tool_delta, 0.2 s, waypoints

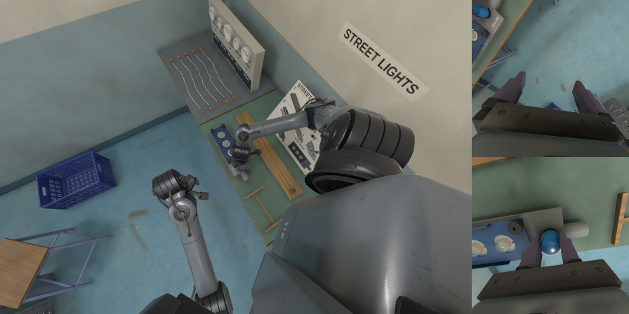R 25 868 270, 1 100 0, 50 0 -87, 36. L -184 669 90, 0 100 0, -42 0 -91, 94. Base. Camera 1725, 0 94 35, 100 0 0

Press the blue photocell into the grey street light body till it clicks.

R500500503500500500490 B500500500
